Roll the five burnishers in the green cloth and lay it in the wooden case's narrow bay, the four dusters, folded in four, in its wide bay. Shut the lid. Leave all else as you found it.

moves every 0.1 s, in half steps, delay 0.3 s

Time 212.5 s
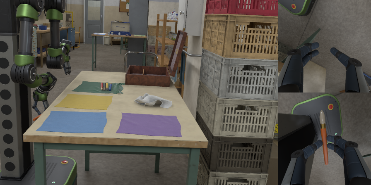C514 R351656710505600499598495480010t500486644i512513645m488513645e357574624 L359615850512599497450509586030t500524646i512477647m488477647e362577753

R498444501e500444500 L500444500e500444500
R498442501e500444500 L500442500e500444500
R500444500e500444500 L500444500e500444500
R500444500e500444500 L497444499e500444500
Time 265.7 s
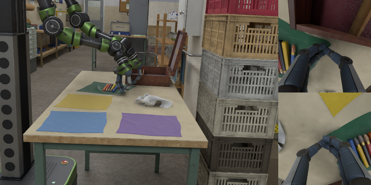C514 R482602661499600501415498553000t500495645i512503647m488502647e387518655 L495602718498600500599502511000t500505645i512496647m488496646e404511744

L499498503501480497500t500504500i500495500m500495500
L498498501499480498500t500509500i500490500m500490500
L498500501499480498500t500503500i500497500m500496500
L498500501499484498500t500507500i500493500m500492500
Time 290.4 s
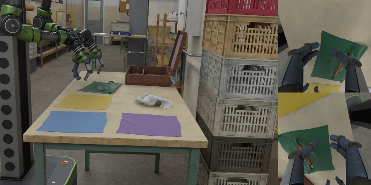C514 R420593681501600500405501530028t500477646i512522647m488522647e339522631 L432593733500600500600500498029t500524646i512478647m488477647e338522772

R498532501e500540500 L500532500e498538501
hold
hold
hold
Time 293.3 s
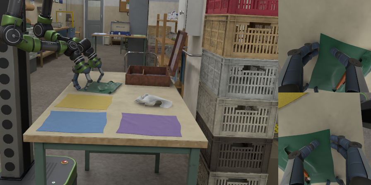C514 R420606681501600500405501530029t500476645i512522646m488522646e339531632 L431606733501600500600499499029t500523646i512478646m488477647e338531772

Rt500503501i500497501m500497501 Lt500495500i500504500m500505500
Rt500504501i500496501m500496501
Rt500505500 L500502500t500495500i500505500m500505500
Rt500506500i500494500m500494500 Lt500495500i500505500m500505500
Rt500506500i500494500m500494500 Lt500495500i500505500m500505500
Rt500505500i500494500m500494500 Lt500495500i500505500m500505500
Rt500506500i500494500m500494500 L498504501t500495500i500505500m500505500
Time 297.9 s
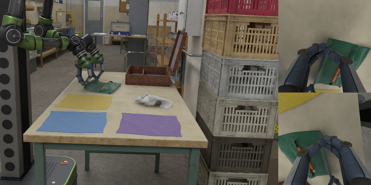C514 R424598681501600500405501530000t500495646i512505647m488505647e340531633 L435599732501600500600499499000t500506646i512495647m488495647e340532771

R520454497 L516460499
R525450498 L522458497
R526452495 L522458497
R528456497 L524462496
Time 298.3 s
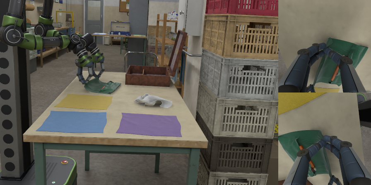C514 R426595681501600500405501530000t500495646i512505647m488505647e340532634 L436596732501600500600499499000t500506646i512495647m488495647e341532770

R530460496 L527466497
R534466495 L530470496
R536468494 L530472496
R538472493 L532474495499500498500
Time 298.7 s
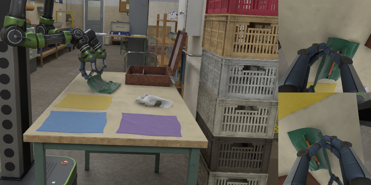C514 R430587680501600500405501530000t500495646i512505647m488505647e342532637 L440590731501600499600499499000t500506646i512495647m488495647e344533768

R538474493 L532476495
R540474495 L534478495
R540476495 L536478494
R542476494 L536480494
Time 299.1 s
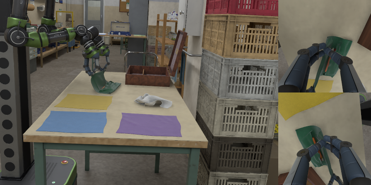C514 R436582679501600500405501530000t500495646i512505647m488505647e345534641 L445585731501600499600499499000t500506646i512495647m488495647e349534766

R540480493 L536480494
R536482494 L530484496
R528486495 L525486498
R518490496 L515490499
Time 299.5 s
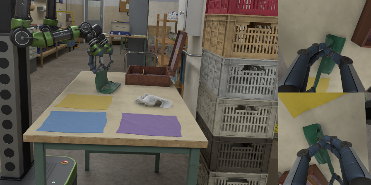C514 R443579678501600500405501530000t500495646i512505647m488505647e350534644 L451582730502600499600498499000t500506646i512495647m488495647e354535763

hold
hold
hold
hold
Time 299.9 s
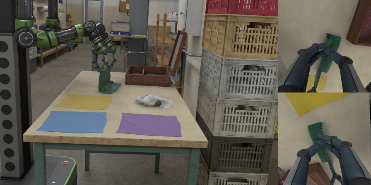C514 R448577677501600500405501530000t500495646i512505647m488505647e353535646 L456580729502600499600498499000t500506646i512495647m488495647e357535762

hold
R503496501 L502496499
R504492501 L504492499
R508488499 L508490497
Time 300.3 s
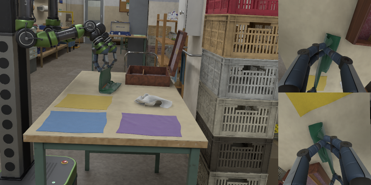C514 R448577677501600500405501530000t500495646i512505647m488505647e353535646 L456580729502600499600498499000t500506646i512495647m488495647e357535761

R510486499 L510486499
R512484498 L512484498
R512484498 L514482497
R512484498 L514484497
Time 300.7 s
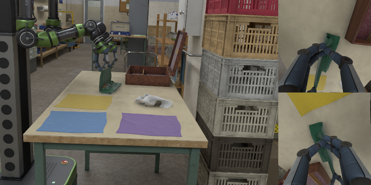C514 R449575677501600500405501530000t500495646i512505647m488505647e354535647 L457579729502600499600498499000t500506646i512495647m488495647e359535761

R512484498 L512484498
R510486499 L510486499
R508488497 L508488499
hold
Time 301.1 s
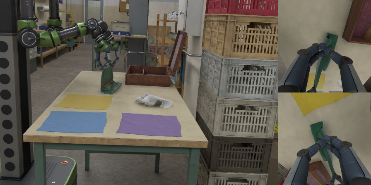C514 R451573677501600500405501530000t500495646i512505647m488505647e357535648 L459576728502600499600498499000t500506646i512495647m488495647e361535760

R502496499
hold
hold
hold
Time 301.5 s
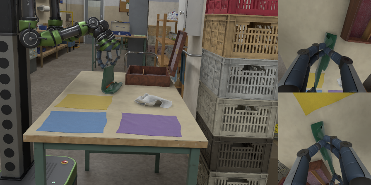C514 R453572677501600500405501530000t500495646i512505647m488505647e358535648 L461575728502600499600498499000t500506646i512495647m488495647e363535759

hold
R508498497 L508498497
R519498494 L518498496
R533498491 L531500492
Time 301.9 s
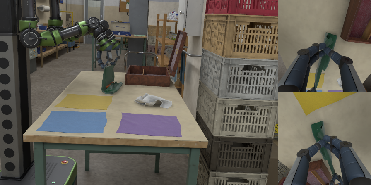C514 R453572677501600500405501530000t500495646i512505647m488505647e358535649 L461575728502600499600498499000t500506646i512495647m488495647e363535759

R543500490 L539500491
R547500488 L543500490
R547500488 L543500490501500502500
R545502489 L541502490
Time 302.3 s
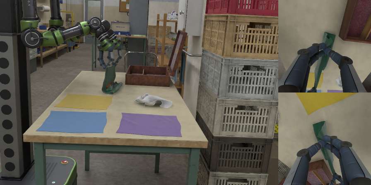C514 R457572676501600500405501530000t500495646i512505647m488505647e361535650 L465575727502600499600498499000t500506646i512495647m488495647e367535758

R543504490501500502500 L539504491501500504500
R541508490500500506500 L539508491500500506500
R541512490501500508500 L538510489501500510500
R541516490501500510500 L538514489501500510500
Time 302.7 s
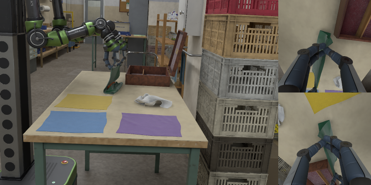C514 R465572674501600500405501530000t500495646i512505647m488505647e368535652 L472576725500600500600500499000t500506646i512495647m488495647e374534755

R541520490502500512500 L537516490502500512500
R541524490503500514500 L537522491502500512500
R540530488503500514500 L537526491503500514500
R543536490503500514500 L537532490503500514500
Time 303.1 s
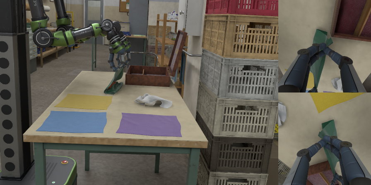C514 R472575672495600501405495530000t500495646i512505647m488505647e376534654 L478578724495600500600505499000t500506646i512495647m488495647e383532752

R541540490503500514500 L535534490501500516500
R537538491503500514500 L531534492501500515500
R529534492502500512500 L525530493502500512500
R519522494 L515520495
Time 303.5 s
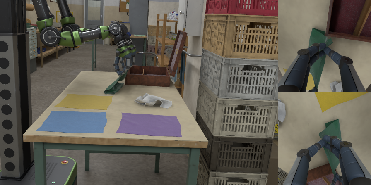C514 R479581671487599502406487530000t500495646i512505647m488505647e385531655 L484583722486599502599514499000t500506646i512495647m488495647e393529749

hold
hold
hold
hold
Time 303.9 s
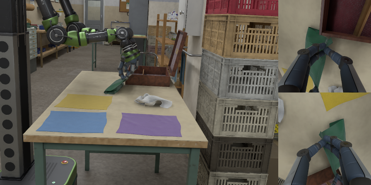C514 R483585669481598503406481530000t500495646i512505647m488505647e391529656 L488587721481598503598519500000t500506646i512495647m488495647e399527747

hold
hold
hold
R503508501499500504500 L502506499499500504500
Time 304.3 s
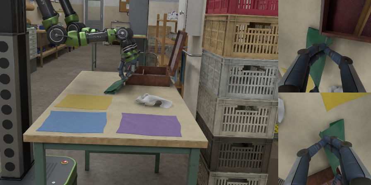C514 R483585669481598503406481530000t500495646i512505647m488505647e391529656 L487587721481598503598519500000t500506646i512495647m488495647e399527747

R506518500500500506500 L506514498500500506500
R512530498501500510500 L509524497501500510500
R514538497502500512500 L511532496502500512500
R514542497503500514500 L509536497503498514500
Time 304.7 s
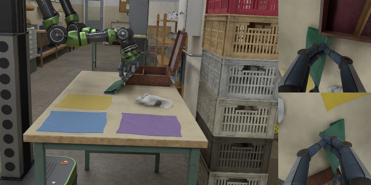C514 R483586669480598503407480530000t500495646i512505647m488505647e393529656 L488588721479598503598521499000t500506646i512495647m488495647e400526747

R510542499502500512500 L508536497500498513500
R506540498502500512500 L504536499502500512500
R502538499501500510500 L500536500501500510500
R497538499501500510500 L500534500501500510500
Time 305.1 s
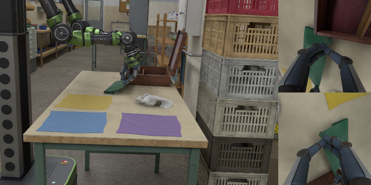C514 R485593669473596504409473530000t500495646i512505647m488505647e399526657 L490594720472596504596528500000t500506646i512495647m488495647e407522745

R498538501501500508500 L498534501501500508500
R498534501501500508500 L498530501501500508500
R498526501 L496524501
hold
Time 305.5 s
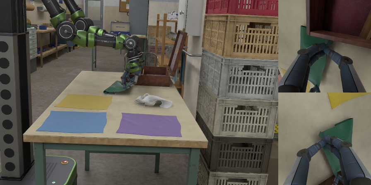C514 R486600669467594505410467529000t500495646i512505647m488505647e404523657 L490600720466594505594534501000t500506646i512495647m488495647e412519743

R496506501
L496500501
hold
hold
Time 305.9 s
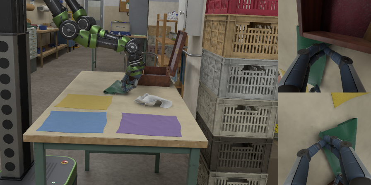C514 R486603669465593505411465529000t500495646i512505647m488505647e407522657 L490603720464593505593536501000t500506646i512495647m488495647e415517743

hold
R500498500t500515492i500488494m500488494 L500498500t500485492i500512494m500512494
R502498499t500508496i500493497m500493497 L502498499t500492495i500506496m500506496
R504496499t500494499i500505499m500506499 L502496499t500505499i500494499m500494499
R504496499t500497499i500502499m500502499 L503496501t500503500i500497500m500497500
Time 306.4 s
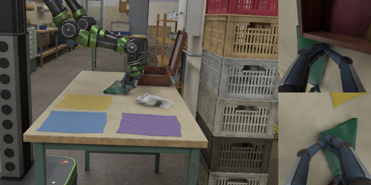C514 R485603669465593505411465529000t500495646i512505647m488505647e407522657 L490603720464593505593536501000t500506646i512495647m488495647e415517743

Rt500488499i500512499m500512499 L503496501t500512500i500488500m500488500
R500494500t500495500i500505500m500505500 Lt500506500i500495500m500494500
R498490501t500489500i500511500m500511500 L498490501t500510500i500490500m500490500
R496484499501500497500t500496501i500505501m500505501 L496484501499500496500t500503500i500496500m500497500
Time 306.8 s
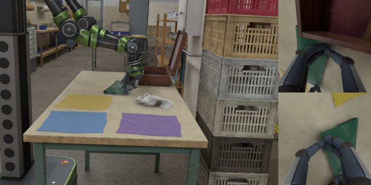C514 R486603669465593505411465529000t500491645i512507646m488508646e408521657 L491603720464593505593536501000t500509645i512492646m488492647e416516742

R490476501500498494500t500492500i500508500m500508500 L492476501500502494500t500507500i500492500m500493500
R485468501499498490500t500496500i500504500m500504500 L488470502499502490500t500504500i500496500m500496500
R482464502499496485500t500494500i500506500m500506500 L486464503497504486500t500506500i500494500m500493500
R477464501499496485500 L482464504497504486500m500496500
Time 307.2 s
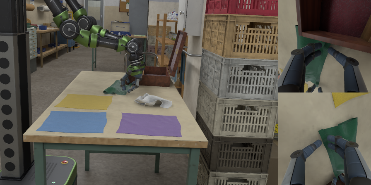C514 R486602669465594506411465529018t500482645i512517646m488517647e406522657 L491602720465594505594535500018t500518645i512483646m488483647e414517743

R477470501499494485500t500495500i500505500m500505500 L480468505497504484500t500505500i500494500m500494500
R477476501499494485500t500496500i500504500m500504500 L478476503497504486500t500504500i500496500m500496500
R475486502499494485500t500495500i500505500m500505500 L479486505497504486500t500505500i500495500m500495500
R469492502499496485500 L477492506497502486500t500504500i500496500
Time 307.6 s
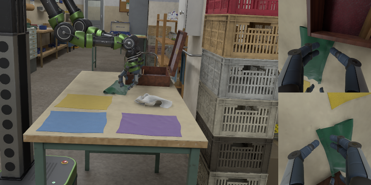C514 R484596669472596504408472528030t500476645i512523647m488523647e397527656 L489596721472596504596528498029t500524645i512478646m488477647e405523745

R463498504499496485500t500495500i500505500m500505500 L471498508497502484500t500505500i500495500m500495500
R457500504499494484500 L465500508499504484500
R453502505499494484500t500495500i500505500m500505500 L461502509499504484500t500505500i500495500m500495500
R451504504499494484500 L459502510499504484500m500496500
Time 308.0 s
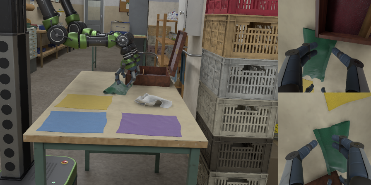C514 R480594669480598503405480525040t500471646i512528647m488528647e388530655 L486594721480598503598520496040t500529645i512472647m488472647e397527748

R448504503499494484500t500495500i500505500m500505500 L459504510497504484500t500505500i500495500m500495500
R448506503499494485500 L459506510497504486500
R451506504497494486500t500495500i500506500m500505500 L462506511497504486500t500505500i500495500m500495500
R454506503498494488500i500504500 L463506510498502488500i500496500
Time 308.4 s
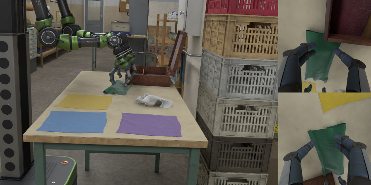C514 R473595670489599502403489522049t500466645i512532647m488533647e376533653 L481595723489599502599511494049t500534645i512467647m488467647e386531751

R461504503499496490500t500495500i500506500m500506500 L467506509499502490500t500505500i500494500m500494500
R467504503499496492500i500504500m500504500 L473504507497502492500i500496500m500496500
R478502503 L481502506
L489500504499500496500
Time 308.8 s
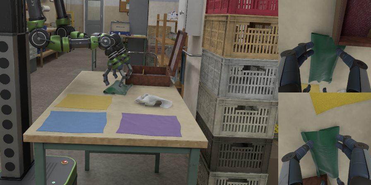C514 R466596671496600500402497519059t500461645i512538647m488537647e366535651 L475596725497600501600504492059t500539645i512463646m488463647e377534754

hold
L498500501
R497500499
hold
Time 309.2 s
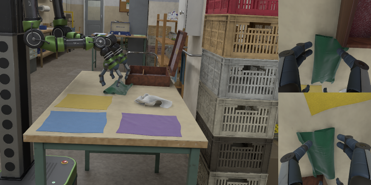C514 R463596671499600500402499517065t500458645i512541647m488540647e363535650 L472596725499600500600501491065t500542645i512460646m488460647e373534756

hold
hold
R498504501 L498504501
R498508501 L498508501
R498512501 L496512501
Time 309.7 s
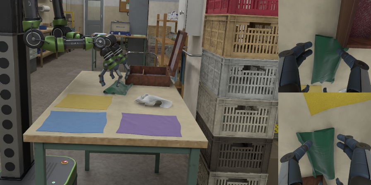C514 R463596671499600500402499517065t500458645i512541647m488540647e363535650 L472596725500600500600500491065t500542645i512460646m488460647e373534756

R498514501 L496514501
R498514501 L496514501
R496514501 L496514501
R496514501501500497500 L496514501
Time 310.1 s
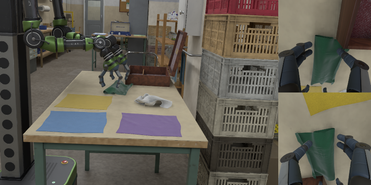C514 R463598671499600500402499517065t500458645i512541647m488540647e363535650 L472598726500600500600500491065t500542645i512460646m488460647e373534756

R496514501 L496514501
R498514501 L496514501
R498514501 L496514501
R498514501 L496514501
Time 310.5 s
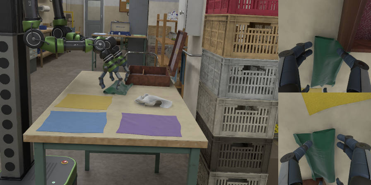C514 R462601671500600500402500518065t500458645i512541647m488540647e362535650 L472601726500600500600500491065t500542645i512460646m488460647e373534756

R498514501 L496514501
R498514501 L496514501
R498512501 L496514501
R498512501 L496512501
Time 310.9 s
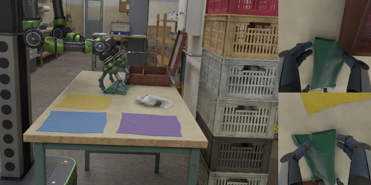C514 R462603671500600500402500518065t500458645i512541647m488540647e363535650 L471603726500600500600500491065t500542645i512460646m488460647e373534756

hold
hold
L498500501
L498500501
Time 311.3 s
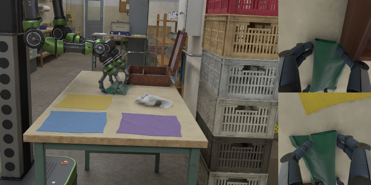C514 R462605671500600500402500518065t500458645i512541647m488540647e363535650 L471605726500600500600500491065t500542645i512460646m488460647e373534756

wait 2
R497500499
R497502499 L498500501
R497504499
R498504501 L498502501
R498504501
R498506501
